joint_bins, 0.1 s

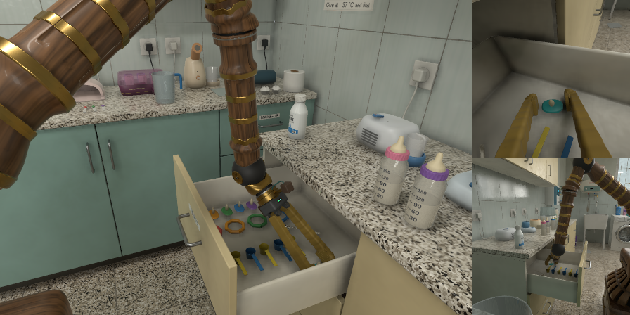R joints -29 52 117 98 -50 166, 777 148 26, 38 -65 -65, -87 -50 0, 62. Camera 339 -324 647, 34 83 -45, 93 -38 1

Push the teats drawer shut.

127 126 129 130 128 126 112
